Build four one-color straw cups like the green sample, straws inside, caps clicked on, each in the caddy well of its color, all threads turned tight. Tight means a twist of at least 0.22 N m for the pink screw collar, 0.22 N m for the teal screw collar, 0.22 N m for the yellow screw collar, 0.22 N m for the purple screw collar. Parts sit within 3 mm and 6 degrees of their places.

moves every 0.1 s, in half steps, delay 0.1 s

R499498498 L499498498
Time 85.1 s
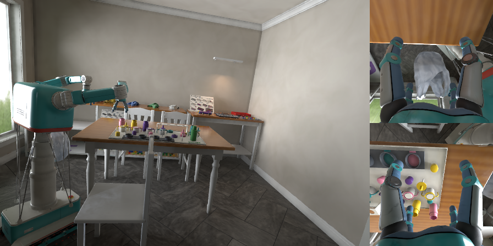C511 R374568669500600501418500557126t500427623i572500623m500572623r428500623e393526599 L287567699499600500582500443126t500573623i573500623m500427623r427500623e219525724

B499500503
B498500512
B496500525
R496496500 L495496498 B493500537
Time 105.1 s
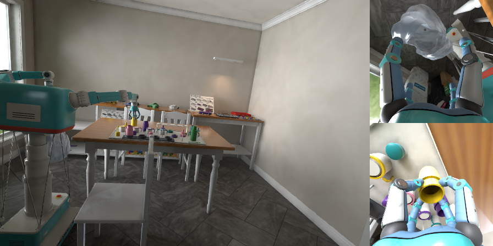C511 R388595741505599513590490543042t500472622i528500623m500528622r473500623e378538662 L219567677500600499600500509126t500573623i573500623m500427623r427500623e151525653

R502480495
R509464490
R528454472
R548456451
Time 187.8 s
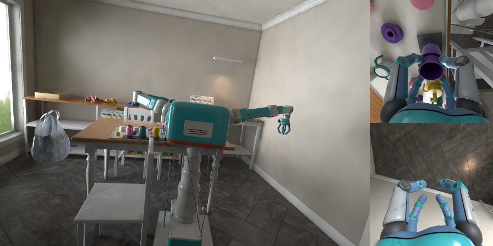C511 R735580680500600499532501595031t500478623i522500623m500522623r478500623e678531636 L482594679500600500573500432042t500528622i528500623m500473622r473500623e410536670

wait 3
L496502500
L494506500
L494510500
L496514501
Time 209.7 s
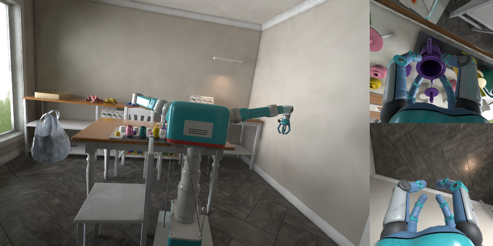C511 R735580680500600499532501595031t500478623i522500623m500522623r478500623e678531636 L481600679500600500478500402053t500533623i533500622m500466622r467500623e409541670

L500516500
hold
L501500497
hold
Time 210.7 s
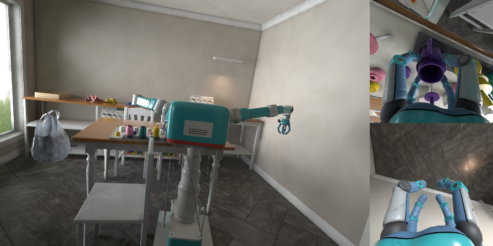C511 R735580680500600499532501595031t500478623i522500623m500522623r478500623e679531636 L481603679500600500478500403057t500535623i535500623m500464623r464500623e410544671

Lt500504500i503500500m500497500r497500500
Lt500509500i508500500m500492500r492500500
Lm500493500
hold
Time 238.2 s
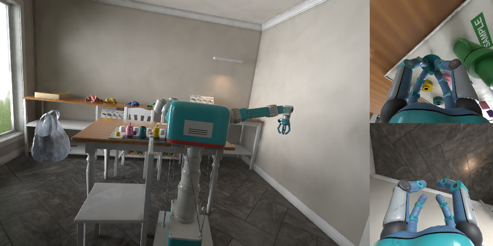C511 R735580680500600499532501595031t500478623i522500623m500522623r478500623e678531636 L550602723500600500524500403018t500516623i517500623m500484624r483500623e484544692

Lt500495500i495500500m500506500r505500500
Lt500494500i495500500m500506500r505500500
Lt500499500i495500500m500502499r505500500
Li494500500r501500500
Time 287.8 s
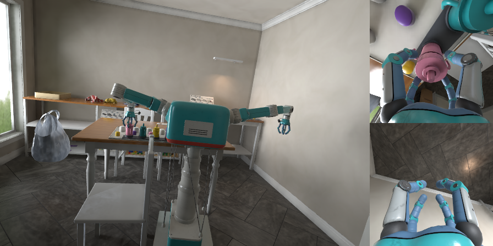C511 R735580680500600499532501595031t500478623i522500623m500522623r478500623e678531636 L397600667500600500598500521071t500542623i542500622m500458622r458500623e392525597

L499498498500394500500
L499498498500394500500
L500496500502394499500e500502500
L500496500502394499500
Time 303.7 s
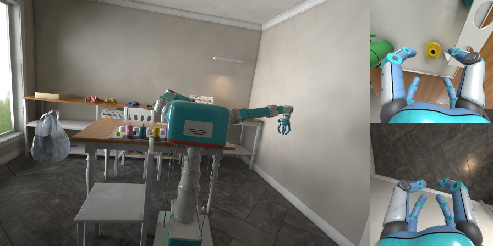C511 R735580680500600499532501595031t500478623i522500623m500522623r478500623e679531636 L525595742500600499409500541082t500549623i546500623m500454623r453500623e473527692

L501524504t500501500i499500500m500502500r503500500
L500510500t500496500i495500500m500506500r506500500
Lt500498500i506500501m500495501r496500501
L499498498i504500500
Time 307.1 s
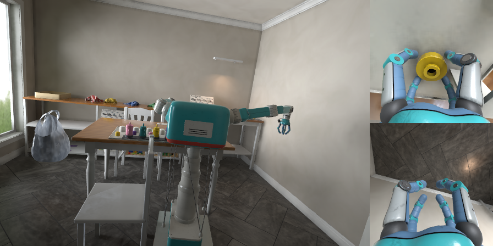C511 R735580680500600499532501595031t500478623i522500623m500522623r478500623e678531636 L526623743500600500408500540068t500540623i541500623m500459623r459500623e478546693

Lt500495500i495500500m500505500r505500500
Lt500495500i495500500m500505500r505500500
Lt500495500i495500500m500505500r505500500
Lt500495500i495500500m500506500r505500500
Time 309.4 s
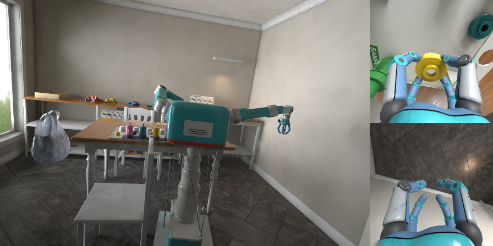C511 R735580680500600499532501595031t500478623i522500623m500522623r478500623e678531636 L508598726500600500406500533052t500532622i533500622m500466623r467500622e454520689

L420472422498492501500e412460455
L420472422498492501500
L421472424500492500500
L421472424500490500500
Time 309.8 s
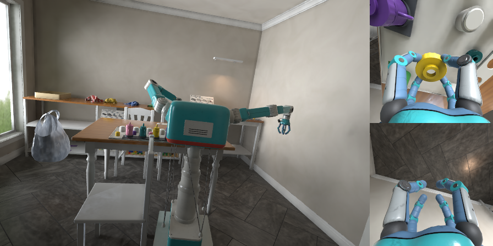C511 R735580680500600499532501595031t500478623i522500623m500522623r478500623e678531636 L491592710500600500404500527052t500532622i533500622m500466623r467500622e434511679

L421472424498490501500
L421472424498492501500
L421472424498492501500
L419472424498490501500
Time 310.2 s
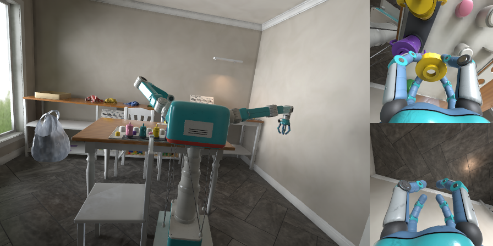C511 R735580680500600499532501595031t500478623i522500623m500522623r478500623e678531636 L471586691500600500402500519052t500532622i533500622m500466623r467500622e410508658

L422474425500490500500
L427484430500492500500
L445510448498494501500
L464534469498496501500
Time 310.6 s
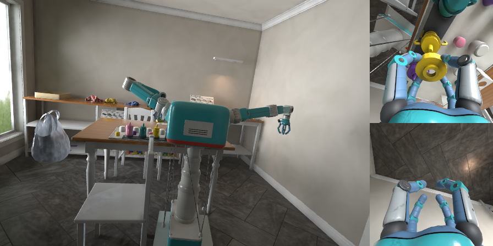C511 R735580680500600500532501595031t500478623i522500623m500522623r478500623e678531636 L455584677501600500401500513052t500532622i533500622m500466623r467500622e397513637

L483538485
L495528493
L499514498
hold
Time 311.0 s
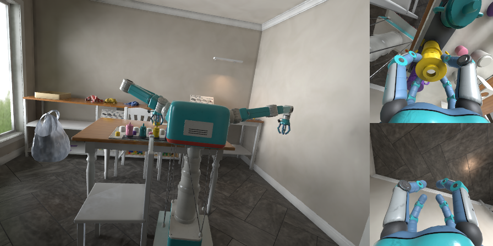C511 R735580680500600499532501595031t500478623i522500623m500522623r478500623e678531636 L453591675500600500401500512052t500532622i533500622m500466623r467500622e395516635

hold
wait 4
L502504499
L503512501
L501516502
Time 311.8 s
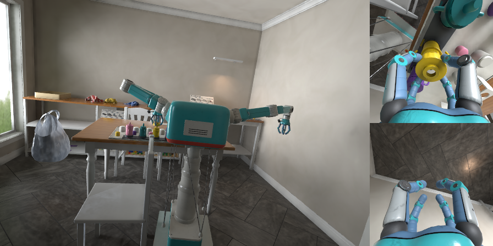C511 R735580680500600500532501595031t500478623i522500623m500522623r478500623e679531636 L453591675500600500401500512052t500532622i533500622m500466623r467500622e396516636

L500514500e505496509
L499508498
hold
hold
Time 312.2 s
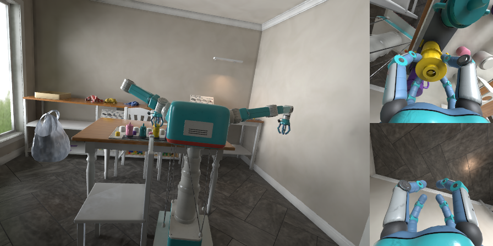C511 R735580680500600499532501595031t500478623i522500623m500522623r478500623e678531636 L453594675500600500401500512052t500532622i533500622m500466623r467500622e396515638

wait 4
L500500500
L500504500
L499508498
L499512498
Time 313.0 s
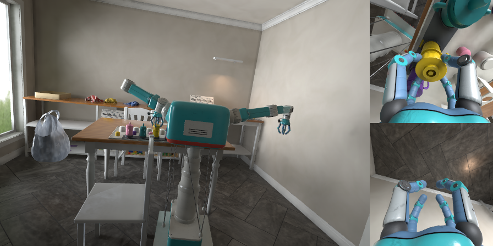C511 R735580680500600500532501595031t500478623i522500623m500522623r478500623e678531636 L453595675500600500401500512052t500532622i533500622m500466623r467500622e396515638

L499512498
L500510500
L500506500
hold
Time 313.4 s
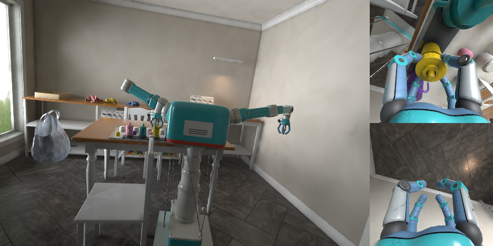C511 R735580680500600499532501595031t500478623i522500623m500522623r478500623e678531636 L453598675500600500401500512052t500532622i533500622m500466623r467500622e397516639

hold
hold
L499502498500504500500
L499502498500528500500t500469484i457499473m501544472r543499474
L499502498500556500500
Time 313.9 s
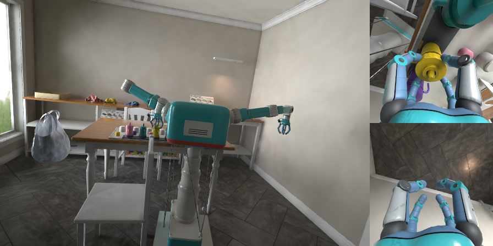C511 R735580680500600500532501595031t500478623i522500623m500522623r478500623e678531636 L453598675500600500401500516052t500532622i533500622m500466623r467500622e397516640

L499502498500582500500
L499502498500600500500
L499502498501608502500e501498502
L499502498501608502500
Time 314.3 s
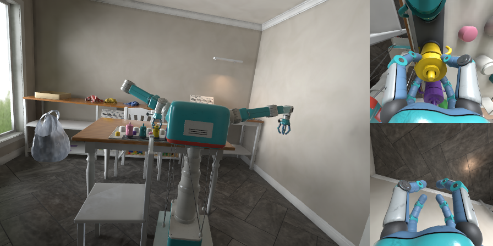C511 R735580680500600499532501595031t500478623i522500623m500522623r478500623e678531636 L453598675500600500431500572052t500532622i533500622m500467623r467500622e396517640

L499502498500608500500
L497502499500610500500
L499502498500610500500e503498503
L499502498501608502500
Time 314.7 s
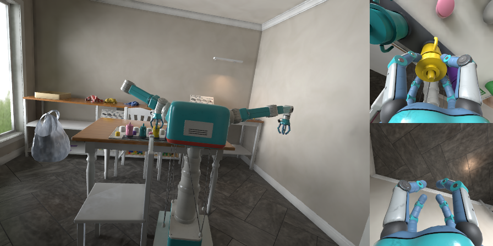C511 R735580680500600500532501595031t500478623i522500623m500522623r478500623e678531636 L453599675500600500505500600052t500532622i533500622m500467622r467500622e396517639

L497502499501608502500
L497502499500608500500
L497502499500608500500
L497502499501610502500e501500502
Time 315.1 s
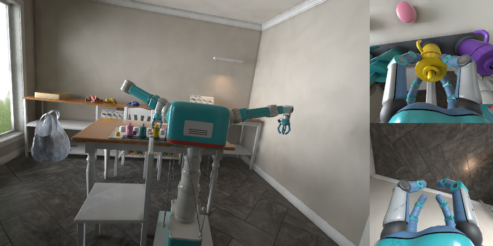C511 R735580680500600500532501595031t500478623i522500623m500522623r478500623e678531636 L453599675501600500576499565052t500532622i533500622m500467622r467500622e396517640

L497502499501610502500
L497502499501608502500
L497502499501608502500e501498502
L497502499501610502500
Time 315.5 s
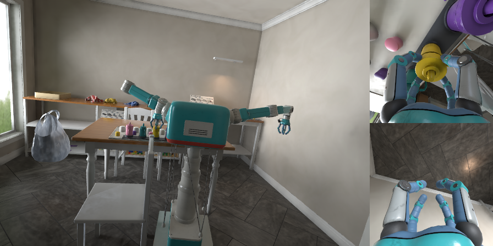C511 R735580680500600500532501595031t500478623i522500623m500522623r478500623e678531636 L453599675500600500599500489052t500532622i533500622m500467622r467500622e396517640

L498502501501610502500
L497502499501608502500
L497502499500608500500e503498501
L498502501500608500500
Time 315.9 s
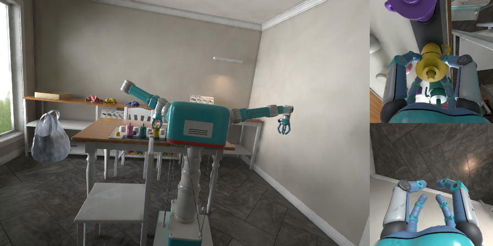C511 R735580680500600500532501595031t500478623i522500623m500522623r478500623e678531636 L453599675500600500560500420052t500532622i533500622m500467623r467500622e396518640

L498502501501608502500
L498502501503608501500
L498502501502606499500
L498502501500602500500e501498502
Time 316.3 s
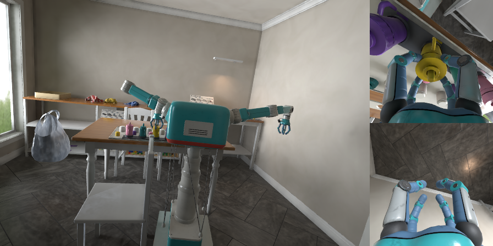C511 R735580680500600500532501595031t500478623i522500623m500522623r478500623e678531636 L453599675500600500474500403052t500532622i533500622m500467623r467500622e396518640

L498502501501584502500
L500502500501562502500
L500502500500536500500
hold
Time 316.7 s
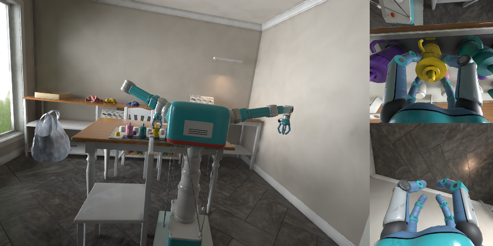C511 R735580680500600500532501595031t500478623i522500623m500522623r478500623e678531636 L453599675499600500434499425052t500532622i533500622m500467622r467500622e396517640

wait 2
Lt500483494i475499490m501526490r525499491
Lt500501500i499500500m500501500r501500500
Lt500501500i501500500m500499500r499500500
Lt500502500i502500500m500498500r498500500
Lt500503500i503500500m500497500r497500500
Lt500507500i506500500m500493500r493500500
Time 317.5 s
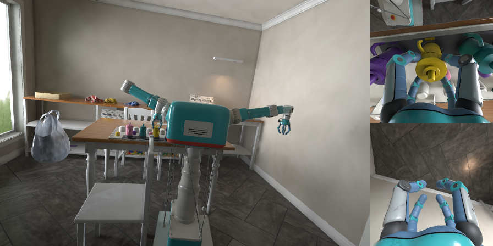C511 R735580680500600499532501595031t500478623i522500623m500522623r478500623e678531636 L453599675500600500432500426058t500535622i536500623m500464623r464500623e396518640

Lt500508500i507500500
L499498498t500505500i505500500
Lm500498500
hold
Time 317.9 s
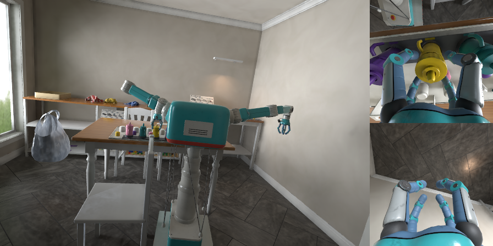C511 R735580680500600499532501595031t500478623i522500623m500522623r478500623e678531636 L453600675500600500432500426070t500542622i541500623m500458623r459500623e396518640

L500498500502486499500
L500496500502458499500
L499496498500432500500t500500501
L499498498499410498500e502498499
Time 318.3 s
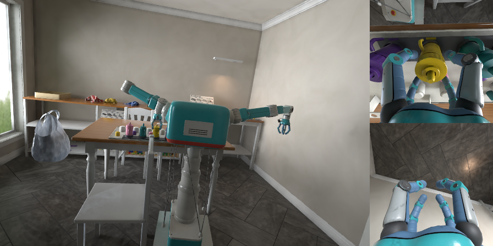C511 R735580680500600500532501595031t500478623i522500623m500522623r478500623e678531636 L453600675500600500449500414071t500542622i542500623m500458623r458500623e396518640

L500498500499398498500
L500496500500396500500
L499498498500396500500
L499498498500396500500e503496501
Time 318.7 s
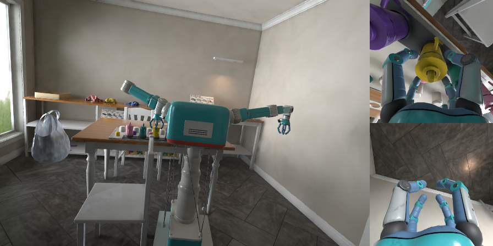C511 R735580680500600499532501595031t500478623i522500623m500522623r478500623e678531636 L453600675500600500513500401071t500542623i542500623m500458623r458500623e396518640

L499496498499394498500
L502496499499394498500
L500498500500396500500
L500498500500396500500e501496502
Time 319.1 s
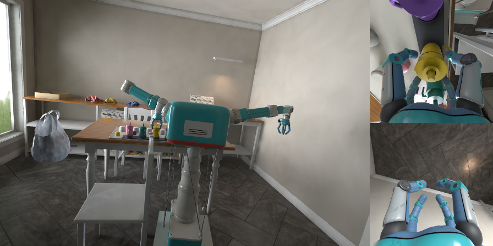C511 R735580680500600499532501595031t500478623i522500623m500522623r478500623e678531636 L453599675500600500586500448071t500542623i542500623m500458623r458500623e396518640

L499496498500394500500
L499496498500394500500
L499498498500396500500
L500498500500396500500e503494503
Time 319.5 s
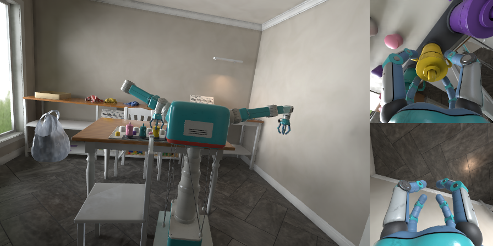C511 R735580680500600500532501595031t500478623i522500623m500522623r478500623e678531636 L453599675500600500599500516071t500542623i542500623m500458623r458500623e396517640

L502498499500396500500
L501496497502394499500
L499496498501394497500
L499498498499396498500e502496499
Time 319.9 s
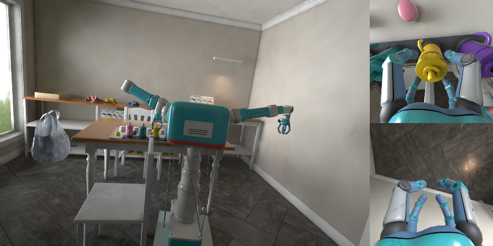C511 R735580680500600499532501595031t500478623i522500623m500522623r478500623e678531636 L453599675500600500549500587071t500542623i542500623m500458623r458500623e396517640

L500498500500396500500
L500496500500394500500
L499498498499394498500
L499498498500396500500
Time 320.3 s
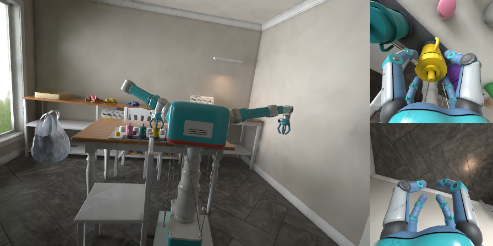C511 R735580680500600499532501595031t500478623i522500623m500522623r478500623e678531636 L453599675500600500482500598071t500542623i542500623m500458623r458500623e396517640

L502496499500398500500e503494503
L502496499500400500500
L500496500500410500500
L499498498499428498500
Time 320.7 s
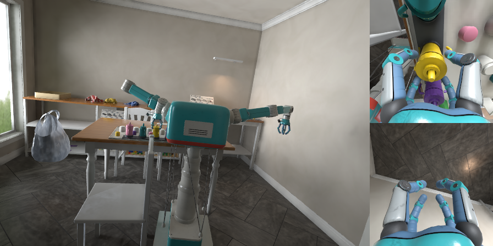C511 R735580680500600499532501595031t500478623i522500623m500522623r478500623e678531636 L453599675500600500418500558071t500542623i542500623m500458623r458500623e397516640

L499498498499454498500
L500498500500480500500
hold
hold
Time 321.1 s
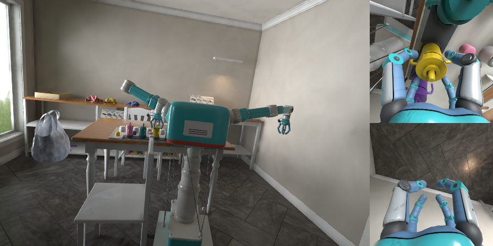C511 R735580680500600500532501595031t500478623i522500623m500522623r478500623e678531636 L453599675500600500403500524071t500542623i542500623m500458623r458500623e396517640

Lt500495500i495500501m500505501r505500501
hold
Lt500495499m500505500r505500500
Lt500494500i495500500m500505500r505500500
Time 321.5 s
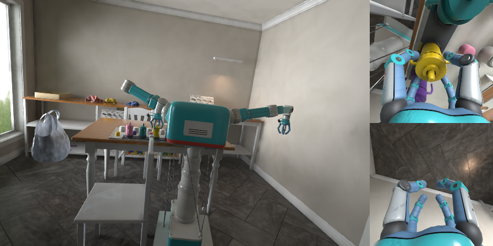C511 R735580680500600499532501595031t500478623i522500623m500522623r478500623e678531636 L453599675500600500403500524062t500538623i538500623m500462624r462500623e396517640

Lt500495500i495500500m500506500r505500500
Lt500495500i494500500r505500500
Lt500499500i499500500m500501500r501500500
Lt500487496i481500494m500520494r519500494
L499498498t500474489i464500483m500537483r536500483
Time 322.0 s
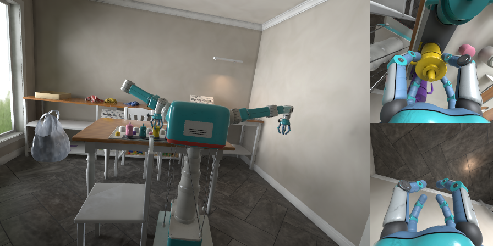C511 R735580680500600499532501595031t500478623i522500623m500522623r478500623e678531636 L453599675500600500403500524056t500534623i535500624m500465624r465500623e396517640

Lt500466482i454500471m500546471r545500472
Li455500472
hold
Li456500473
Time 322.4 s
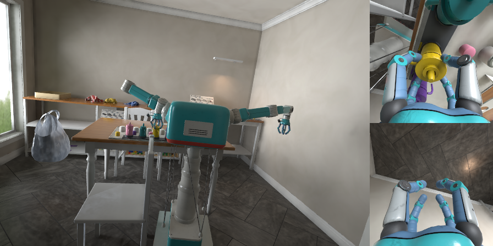C511 R735580680500600499532501595031t500478623i522500623m500522623r478500623e678531636 L453599675500600500403500524052t500532622i533500623m500466623r467500622e396517640

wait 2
L500500500
L500502500500506500500
L499502498500530500500
L501502497500560500500e504496505
L501502497500586500500
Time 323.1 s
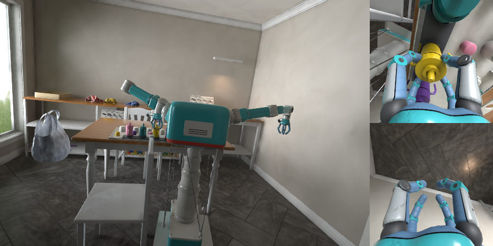C511 R735580680500600500532501595031t500478623i522500623m500522623r478500623e678531636 L453599675500600500408500539052t500532622i533500623m500466623r467500622e396517640

L499502498500602500500
L499502498501608502500
L499502498501608502500e501498504
L499502498500608500500
